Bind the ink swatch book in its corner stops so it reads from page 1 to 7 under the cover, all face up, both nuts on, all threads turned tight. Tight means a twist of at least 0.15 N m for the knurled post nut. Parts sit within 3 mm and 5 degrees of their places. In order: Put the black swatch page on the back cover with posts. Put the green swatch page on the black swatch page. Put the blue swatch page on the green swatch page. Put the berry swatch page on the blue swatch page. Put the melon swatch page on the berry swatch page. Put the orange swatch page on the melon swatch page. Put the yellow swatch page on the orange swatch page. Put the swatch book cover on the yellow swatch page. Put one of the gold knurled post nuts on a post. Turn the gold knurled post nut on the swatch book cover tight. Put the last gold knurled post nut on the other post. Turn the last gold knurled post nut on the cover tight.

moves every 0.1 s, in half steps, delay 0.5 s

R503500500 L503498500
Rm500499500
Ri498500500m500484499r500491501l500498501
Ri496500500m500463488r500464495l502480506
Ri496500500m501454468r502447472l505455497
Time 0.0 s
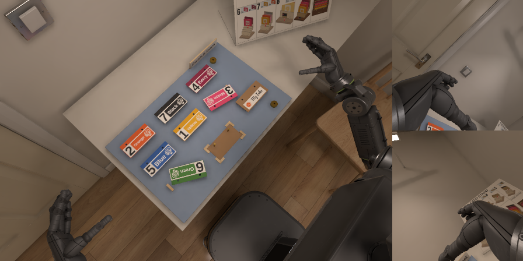C571 R581656361401498517517470594081t513490603i518589604m503590605r489590602l476588586e654706280 L452633256546499589589499454081t513510603i518411604m503411605r489410602l476412586e492678159

Ri497500500m502466464r502458456l506449473
Rm501485474r502482464l503469461
Rm501496489l501491472
Rm500499494l500501487
Rr500500496l501501495
R498498499
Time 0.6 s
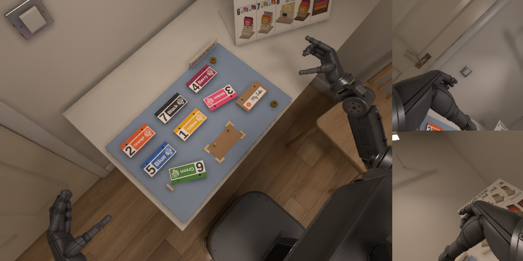C571 R581656361401498517517470594064t513490603i514589604m504544583r490541585l480552588e654706280 L452633256546499589589499454081t513510603i518411604m503411605r489410602l476412586e492677159

R485494493500494503500r500500498
R460486487502486504500
R427476477504474505500
R395466462504462505500
R369458444506452505500
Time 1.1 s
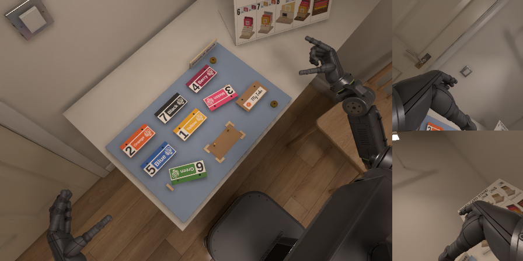C571 R581656361401498517517470594061t513489603i513589604m505536563r491533557l482533551e654706280 L452633256546499589589499454081t513510603i518411604m503411605r489410602l476412586e492677159

R350454420507442500500e458490617
R340452397511434496500e456476633
R339460374515430487500e455458647
R349474359520430477500e453440650
R366498352526432467500e455420650
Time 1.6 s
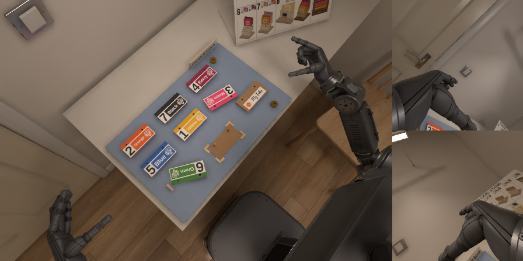C571 R568652357400495502504469595061t513489603i513589604m505536563r492533556l482533550e651707287 L452633256546499589589499454081t513510603i518411604m503411605r489410602l476412586e492677159

R390526358529438456500e464400646
R417556375530448448500e475384635
R445584405532460442500e486372620
R474604442533472437500e500364601
R499616482533486434500e513364581
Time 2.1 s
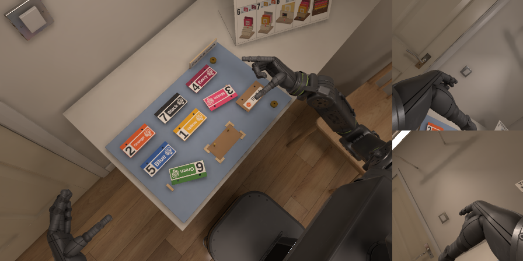C571 R536644333409503458460462584061t513489603i513589604m505536563r492533556l482533550e640703312 L452633256546499589589499454081t513510603i518411604m503411605r489410602l476412586e492677159

R521618519530496435500e524368561
R537612546526506439500e533380543
R551600565521514446500e538394526
R558584572518518453500e540412513
R559568571513520460500e539430505
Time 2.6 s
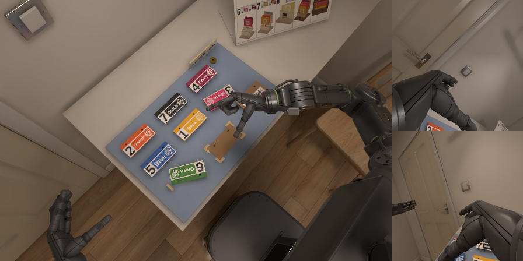C571 R522659310435544438424470558061t513489603i513589604m505536563r492533556l482533550e635682338 L452633256546499589589499454081t513510603i518411604m503411605r489410602l476412586e492678159

R555552563509518469500e531444499
R545538550507516478500e525462497
R533524533504512485500e518478496
R518512516503506492500e507492498
R508504506e500494500
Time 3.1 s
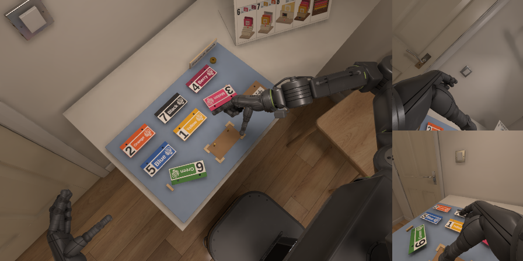C571 R531681321456574450420492559061t513489603i513589604m505536563r492533556l482533550e641658347 L452633256546499589589499454081t513510603i518411604m503411605r489410602l476412586e492677159

R503500500501500498500e499496502
Re494500501
hold
hold
R482502504t500504501i500496501
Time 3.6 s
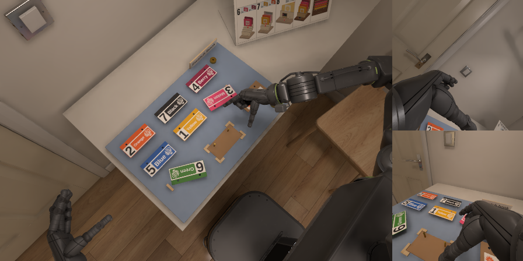C571 R538688329462582457425500566061t513489603i513589604m505536563r492533556l482533550e647650346 L452633256546499589589499454081t513510603i518411604m503411605r489410602l476412586e492677159

R460506510501500498500t500510501i500491501
R431512518506500495500t500508501i500492501
R409514523513500490500t500506500i500494500
R391518527519500485500t500501500
R382518528522500481500t500513501i500487501m500500498r500501498l500500499
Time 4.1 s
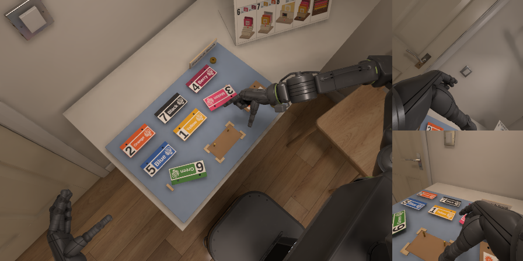C571 R538688330462582457425500566060t513490603i513589604m505536563r492533556l482533550e647650346 L452633256546499589589499454081t513510603i518411604m503411605r489410602l476412586e492677159

R377518529527502478500t500502500i500499500m500500499r500500499l500499500e347516509
R375518528528502476500e343504498
R375520528530502478500
R377522529529500479500
R385530528526500479500
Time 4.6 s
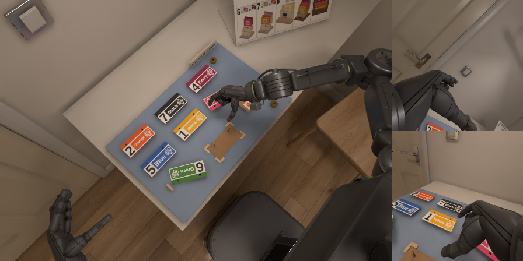C571 R522692334468587462425501566045t513499605i513577605m505536563r492533556l482533550e631656350 L452633256546499589589499454081t513510603i518411604m503411605r489410602l476412586e492677159

R401538524523502483500
R427544517517502488500
R453546512512502494500
R478534506507500498500
hold
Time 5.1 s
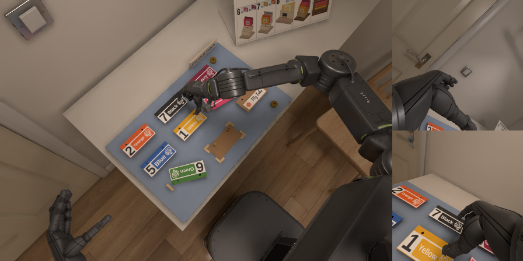C571 R497697341483596479425501566042t513502605i513577605m505536562r492533555l482532550e600658350 L451633256546499589589499454081t513510603i518411604m503411605r489410602l476412586e492677159

R500506503
hold
hold
hold
hold
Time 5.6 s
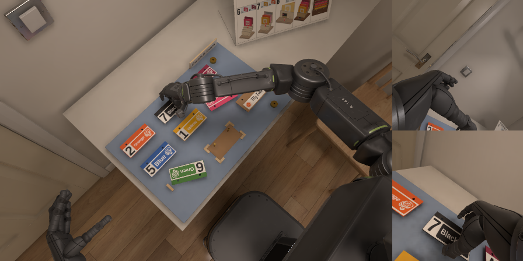C571 R484705344490599488425500566042t513501604i513577605m505536562r492533555l482532550e583659343 L451633256546499589589499454081t513510603i518411604m503411605r489410602l476412586e492677159

hold
R506498499
hold
hold
R504498501
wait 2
R504512501
R503524502
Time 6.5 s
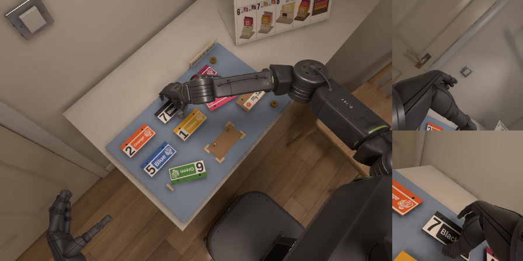C571 R484705344490599489425500566042t513501604i513577605m505536562r492533555l482532550e582660343 L451633256546499589589499454081t513510603i518411604m503411605r489410602l476412586e492677159

R503532502500502500500
R502528501e496510495
R503518500e497502498
hold
hold
Rt500502500i500496500
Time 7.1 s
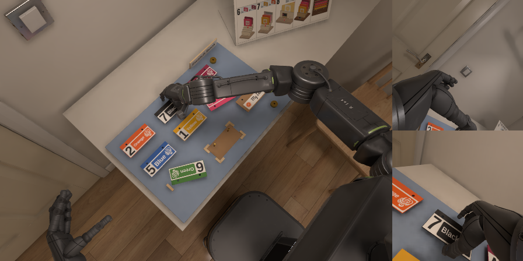C571 R485708344490599489425500566042t513501604i513577605m505536562r492533555l482532550e583660342 L452633256546499589589499454081t513510603i518411604m503411605r489410602l476412586e492677159

Rt500505500i500494500
Ri500494500
Rt500504500
Rt500503500
Rt500502500i500496500l500501500
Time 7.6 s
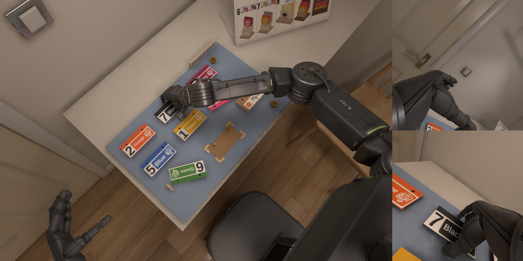C571 R485711344490599489426500567042t513502604i513577605m505536562r492533555l482532550e582661342 L451633256546499589589499454081t513510603i518411604m503411605r489410602l476412586e492677159

R503496500t500503500i500494500m500500498r500501498l500501498
R504480498t500504500i500494500r500500498
R509462495t500505500m501500497r500500497l500500498
R528440484i500495500r500500498l500500498
R552430469m500500498
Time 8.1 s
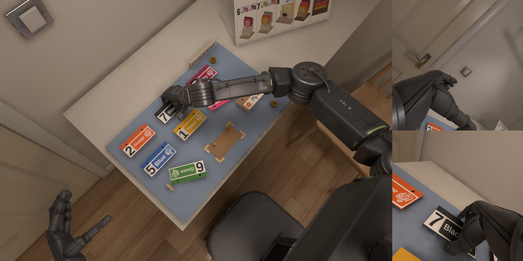C571 R485711344490599489426500567034t513507604i513571605m505536562r492533555l482532550e582661342 L451633256546499589589499454081t513510603i518411604m503411605r489410602l476412586e492677159

R581438451r500501499
R604454436e576482533
R619476427e580468534
R625490422498498499500e577452531
R627498421e572440528
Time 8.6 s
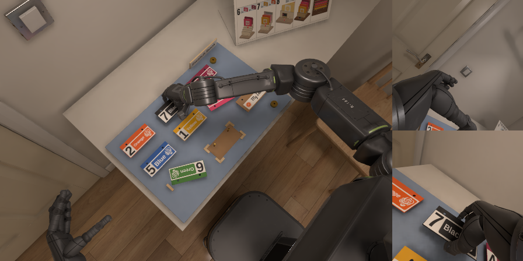C571 R487705343490599489426500567033t513507604i512568605m506536559r492534552l482533547e584660343 L451633256546499589589499454081t513510603i518411604m503411605r489410602l476412586e492677159

R627504421e564436522
R621512424e556448515
R614524431e544464509
R586536447
R557542465
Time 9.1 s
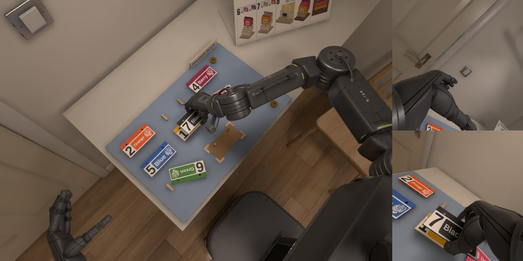C571 R507697330489599489426499567033t513507605i512568605m505536558r492534551l482533547e598654350 L452633256546499589589499454081t513510603i518411604m503411605r489410602l476412586e492678159

R529534482
hold
hold
hold
hold
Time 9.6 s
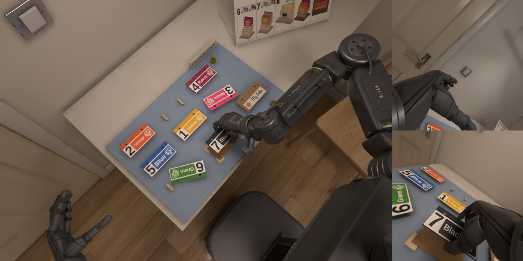C571 R529701316489599489425499567033t513507605i512568605m505536558r492534551l482533547e609645353 L452633256546499589589499454081t513510603i518411604m503411605r489410602l476412586e492678159

R502500501494500501500
R502504504492500501500
R502508504492500501500
R503512502
R503514500
R503514500
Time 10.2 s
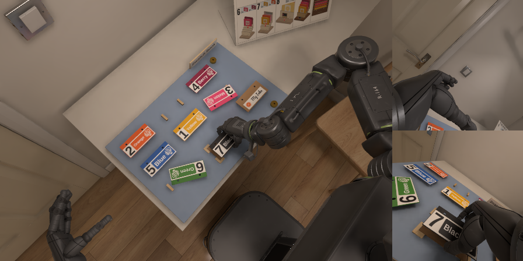C571 R531705315490599488425500566033t513507605i512568605m505536558r492534551l482533547e610647353 L452633256546499589589499454081t513510603i518411604m503411605r489410602l476412586e492678159

hold
hold
Rt500503500i501498500
Rt499502500
Rt499501500i500499500m500500501r500500501
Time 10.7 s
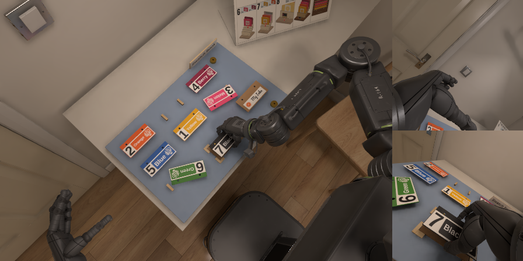C571 R531707315489598484425503566033t513507605i512568605m505536558r492534551l482533547e612648353 L452633256546499589589499454081t513510603i518411604m503411605r489410602l476412586e492678159

Rl501500501
Ri500499500m500500502r500500502
R500498500t501502500
Rt501503500l500500501
Rt501504500i500498500
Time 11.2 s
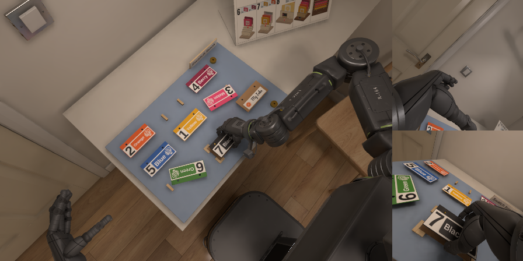C571 R531708315490598484425503566032t512507605i513567605m505536558r492534551l482533547e612649353 L452633256546499589589499454081t513510603i518411604m503411605r489410602l476412586e492678159

Ri500497500m500500499r500500499l500500499
R501500498
Rt500502500
Ri500498500
Rm500500501r500500501l500500501
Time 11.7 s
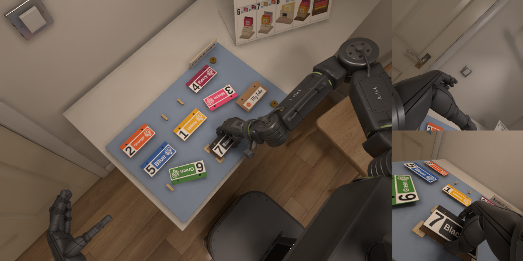C571 R531708315490598484425503566032t512507604i513568605m505536560r492534553l482533548e612649353 L452633256546499589589499454081t513510603i518411604m503411605r489410602l476412586e492678159

Rt500501500
Ri500499500
R504498501m500500501
hold
Rr500500501l500500501
hold
Rt501502500i500498500
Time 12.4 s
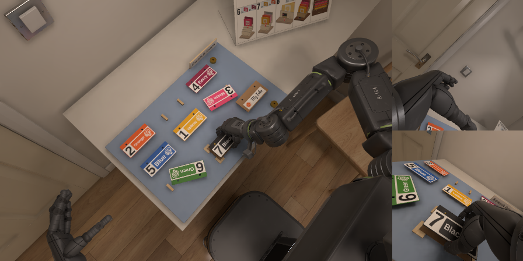C571 R531708315490598484425503566032t512507604i513568605m505536560r492534553l482533548e612649353 L452633256546499589589499454081t513510603i518411604m503411605r489410602l476412586e492678159

Rt501503500
Rr500500499
Rt500502500l501500499
hold
hold
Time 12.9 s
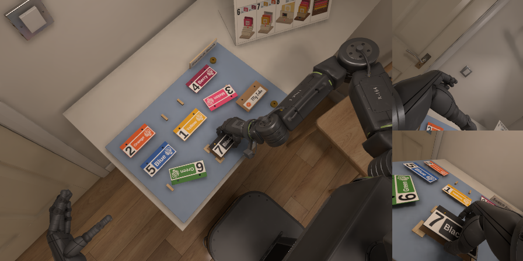C571 R531708315490598484425503566033t512507604i513568605m505536560r492534554l482533549e612649353 L452633256546499589589499454081t513510603i518411604m503411605r489410602l476412586e492678159

R503494500i500499500r500500501
R503490500l500500501
R503486500t499501500
R503486500
R501490498m500500501
R501494498t500503500i500498500
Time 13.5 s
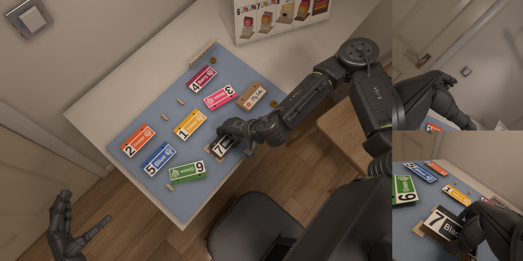C571 R531708315490598484425503566032t513507604i513568605m505536560r492534553l482533548e612649353 L452633256546499589589499454081t513510603i518411604m503411605r489410602l476412586e492678159

Rt500504500i500497500m500500499r500500499l500500499
R503498500t501505500
Rt500503500
Rt500502500r500500499
R503500500494500498500t500501500i500498500
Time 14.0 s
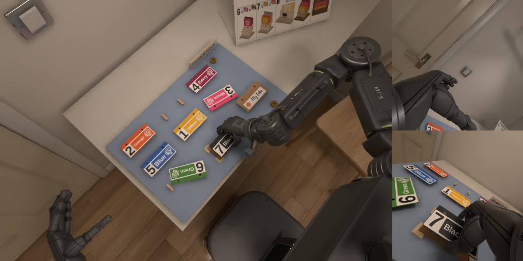C571 R531706315489598484425503566033t512507604i513568605m505536561r492534554l482533549e612648353 L452633256546499589589499454081t513510603i518411604m503411605r489410602l476412586e492678159

R501502498488500493500
R500506500485500491500r500500501
R500510500i500499500m500500501
R502512501l500500501
R503512500t500501500
R503510500
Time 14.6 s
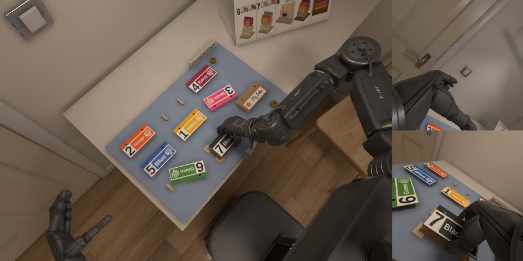C571 R531705315490598484425503566032t512507604i512568605m505536560r492534553l482533548e612648353 L452633256546499589589499454081t513510603i518411604m503411605r489410602l476412586e492678159

hold
hold
hold
hold
hold
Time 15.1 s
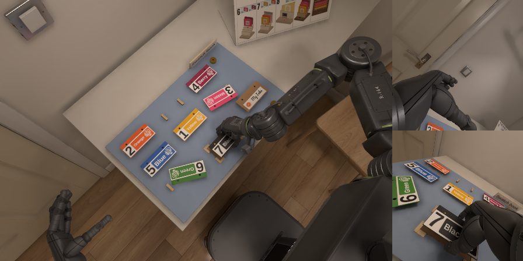C571 R531707315494597477426511566032t512507604i512568605m505536561r492534554l482533549e613648353 L452633256546499589589499454081t513510603i518411604m503411605r489410602l476412586e492678159

R500498500
hold
hold
hold
R503506500499500502500
R504510498498500503500e501500498
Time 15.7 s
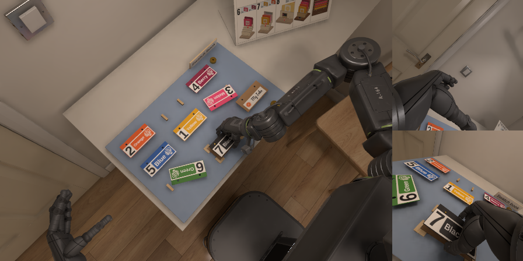C571 R531708315494597477426511566033t512507604i512568605m505536561r492534554l482533549e613649353 L452633256546499589589499454081t513510603i518411604m503411605r489410602l476412586e492678159

R504516498
R503516500
R503514500
hold
Rt500501500i500500501
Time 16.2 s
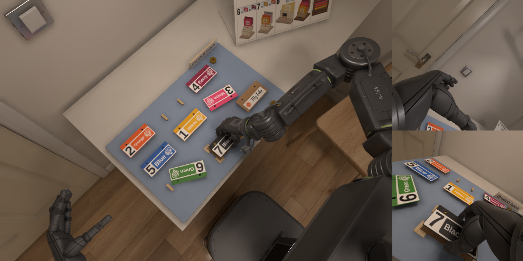C571 R531709315494597477426511566033t512507604i512568605m505536561r492534554l482533549e612649353 L452633256546499589589499454081t513510603i518411604m503411605r489410602l476412586e492678159

Rt500499500i500501500
Ri500502500
Rt500498500i500503500
R503510500t500497500i500504500
Rt500496500i500507501
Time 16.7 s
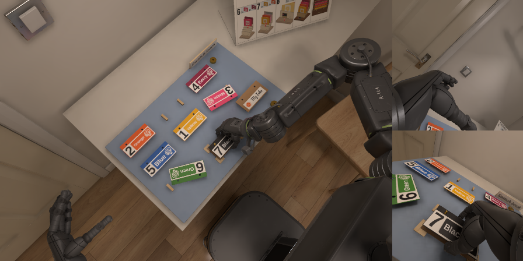C571 R531710315492597477425509566032t512507604i512567605m505536561r492534554l482533549e613649353 L452633256546499589589499454081t513510603i518411604m503411605r489410602l476412586e492677159

Rt500498500i499508501
Ri499509501
Rt500501500i499510500
Ri500511499
Ri500512499
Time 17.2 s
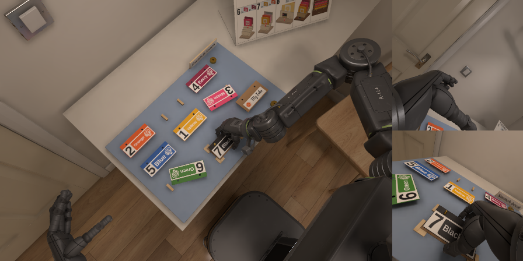C571 R531710315491597477425509566035t512504604i513567605m505536561r492534554l482533549e613649353 L452633256546499589589499454081t513510603i518411604m503411605r489410602l476412586e492677159

Ri500513499
Ri499514499
Ri499515499
Ri499516499
Ri500516499
Ri500507499
R502504501t500498500i500508499
R501488498498494499500i500507499m500500501r500500501l500500501
